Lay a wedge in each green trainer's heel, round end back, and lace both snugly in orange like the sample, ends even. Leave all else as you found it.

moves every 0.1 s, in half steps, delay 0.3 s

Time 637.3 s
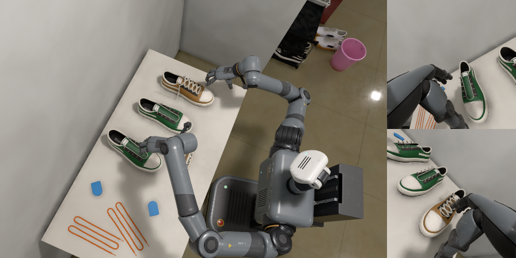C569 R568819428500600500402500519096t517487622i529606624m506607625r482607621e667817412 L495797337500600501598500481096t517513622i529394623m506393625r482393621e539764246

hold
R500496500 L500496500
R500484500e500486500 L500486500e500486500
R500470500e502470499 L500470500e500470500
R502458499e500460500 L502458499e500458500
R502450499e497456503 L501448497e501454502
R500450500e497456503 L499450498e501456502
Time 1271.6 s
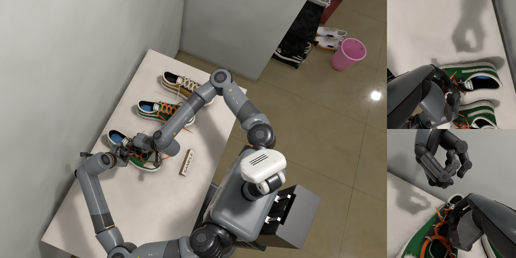C569 R469840348470596499415474546000t517540607i524549609m506544565r487542558e559768402 L457819342525546585471419552003t517468607i525440609m506456575r487460566e470780235

Rr500500502 L505512492466468474500
L504510494468466474500
L504512494468466474500
L502512495468468474500
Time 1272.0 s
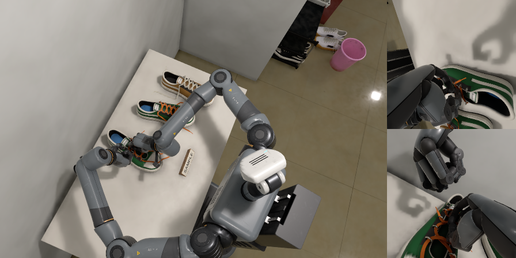C569 R469840348470596499415474546000t517539607i524549609m506544567r487541560e559768402 L458822341515562577443442558003t517468607i525440609m506456575r487460566e469779241

L502512495468468472500
L503510497475476480500
L502504499488488492500
hold
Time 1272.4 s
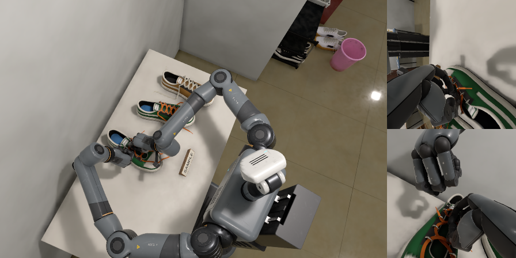C569 R469840348470596499415474546000t517539607i524549609m506544568r487542561e559768402 L458825339512576564420469552003t517468607i525440609m506456575r487460566e470780247

hold
hold
hold
hold
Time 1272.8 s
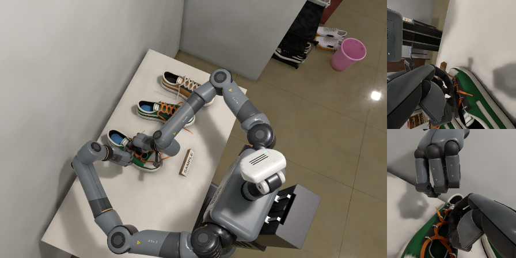C569 R469840348470596499415474546000t517539607i524549609m506544568r487542561e559768402 L459826338512581558414479547003t517468607i525440609m506456575r487460566e470780249

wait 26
L499522496508502505500
L497544493515506511500
L499550492516506513500
L499542496513504512500
L500534506
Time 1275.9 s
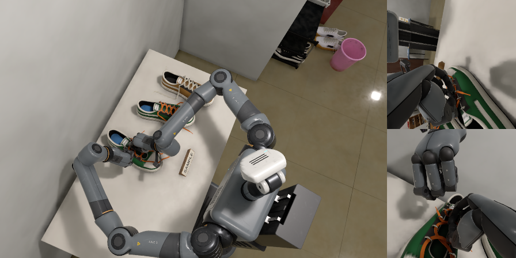C569 R469840348470596499415474546000t517539607i524549609m506544568r487542561e559768402 L458831338510578562416473547003t517468607i525440609m506456575r487460566e470782246

L501524514
L502518516
L501512513
L501506508
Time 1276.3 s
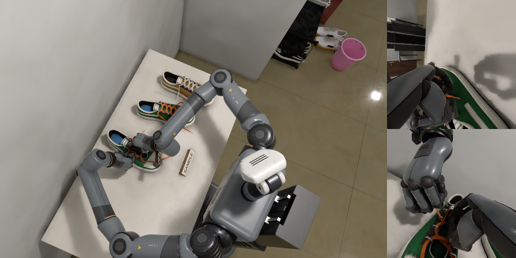C569 R469840348470596499415474546000t517539607i524549609m506544568r487542561e559768402 L458838339507574566419466547003t517468607i525440609m506456575r487460566e472785244

hold
L500500500
hold
hold
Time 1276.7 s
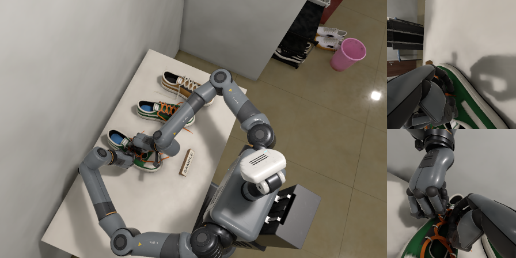C569 R469840348470596499415474546000t517539607i524549609m506544568r487542561e559768402 L458840341507574566419466547003t517468607i525440609m506456575r487460566e472786247

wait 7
Lt501495500i500503500
Lt500494500i499505500
hold
Lt500496500i500505500
Li499505500
Lt500497500i499505500
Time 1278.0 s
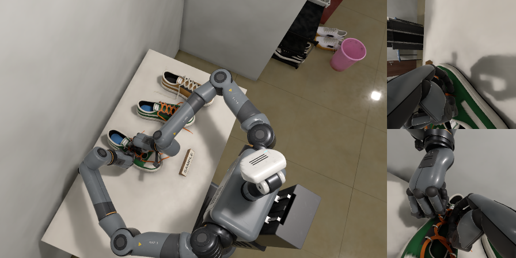C569 R469840348470596499415474546000t517539607i524549609m506544568r487542561e559768402 L458840341507574566419466547000t517464607i525443609m506456575r487460566e472786246

R502496499 Lt500497500
R504480500500502500500 Lt500501500i500501500
R511466500496504501500 L499498498503502501500t501498499i500503498m500500499r500500499
R516466498486510503500t501503499 L496490495509508507500m500500497r500500497
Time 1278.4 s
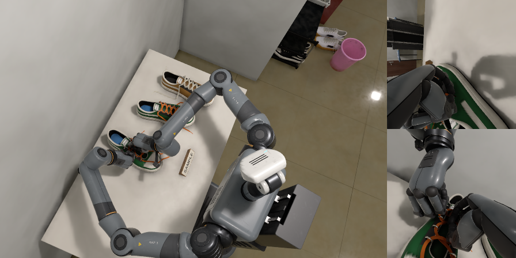C569 R469840348470596499415474546000t517539607i524549609m506544568r487542561e559768402 L458840341507574566419466547000t517461608i524448609m506456575r487460566e472786246

R521474494478518504500t501504499i500497498 L492484490514516514500t501496498i500504498
R525480488471524507500m500500499r500500499 L486484492523524521500t500498499i500502499m500500497r500500497
R527484487467528509500t501504498m500500498r500500498 L483486494530532527500i500502499m500500497r500499498
R527486487465530509500t501505498m500500497r500501497 L482484498533536530500m500500497r500499498
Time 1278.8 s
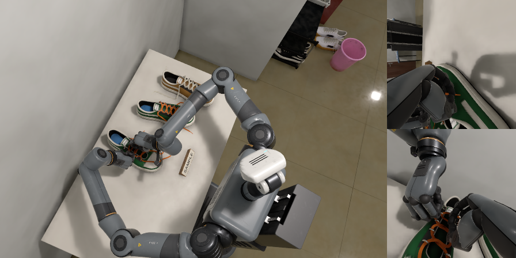C569 R472833348469595494418476553000t517539607i524549609m506544568r487542561e563766404 L457839340507572569422461549000t517461607i524449609m506456573r487460565e471785244

R525488488469528508500t501502499i500499499 L484482502533536530500
R516494492480516503500t501502499m500499500r500501500 L486478503533536530500
Rm500500502r500499502 L487476505534536532500
L490474506534536532500
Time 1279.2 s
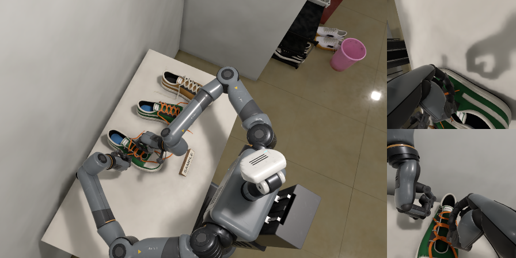C569 R477830344460589479433487573000t517540607i524550609m506545566r487542559e568770405 L454835340512557581445436553000t517461607i524450609m506456570r487459562e472785237

Rt501501499m500500502r500499502 L492474507533536530500
L497474508533538530500
Ri500499499 L498472511534536532500
L501472513534536532500
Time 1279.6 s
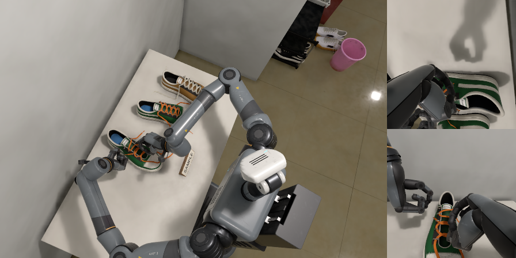C569 R478829344458587475436491577000t517540607i524550609m506544567r487541560e568770405 L452829341525540588477414545000t517461607i524450609m506456569r487459562e473785231

L501472513533536530500
L503474514535538529500
L506476515535538529500
L506476515533536530500
